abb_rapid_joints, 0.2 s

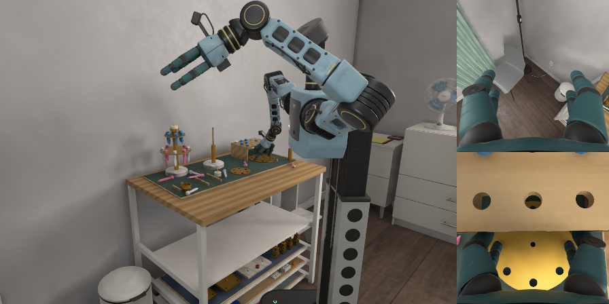R joints -33 115 -67 93 -69 -28 -45, 169 -712 34, 34 -39 -86, -76 -65 0, 107, tips 19 -62 131, 19 62 131, -19 62 131, -19 -62 131. L joints 25 105 15 105 -81 70 -71, 484 427 567, 84 0 -54, 0 -100 0, 112, tips 19 66 131, 19 -66 131, -19 -66 131, -19 66 131. Torso joints 736. Base. Camera 357 1202 606, 1 -96 -28, -100 -1 0
T_ROB_R: MoveAbsJ [-32.9,115.5,-67.4,93.2,-69.0,-28.3,-44.8], vmax, fine, tool0;
T_ROB_R: g_MoveTo 107.2;
T_ROB_R: Set_thumb [18.6,-61.6,131.1];
T_ROB_R: Set_index [18.6,61.8,131.3];
T_ROB_R: Set_middle [-18.6,62.3,131.0];
T_ROB_R: Set_ring [-18.6,-61.6,130.7];
T_ROB_L: MoveAbsJ [25.4,105.4,14.7,104.9,-81.1,69.6,-70.5], vmax, fine, tool0;
T_ROB_L: g_MoveTo 111.7;
T_ROB_L: Set_thumb [18.6,66.1,131.0];
T_ROB_L: Set_index [18.6,-66.1,131.0];
T_ROB_L: Set_middle [-18.6,-66.1,131.0];
T_ROB_L: Set_ring [-18.6,66.1,131.0];
Set_torso [735.6];
Set_base [0.0,0.0,0.0];

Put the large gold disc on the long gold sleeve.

T_ROB_R: MoveAbsJ [-32.9,114.9,-67.0,92.6,-68.9,-28.0,-45.0], vmax, fine, tool0;
T_ROB_R: g_MoveTo 106.6;
T_ROB_R: Set_index [18.6,61.7,131.4];
T_ROB_R: Set_middle [-18.6,61.7,131.0];
T_ROB_R: Set_ring [-18.6,-61.3,130.8];
T_ROB_L: MoveAbsJ [25.3,105.6,14.7,104.9,-81.1,69.5,-70.4], vmax, fine, tool0;
Set_base [0.1,0.1,0.0];
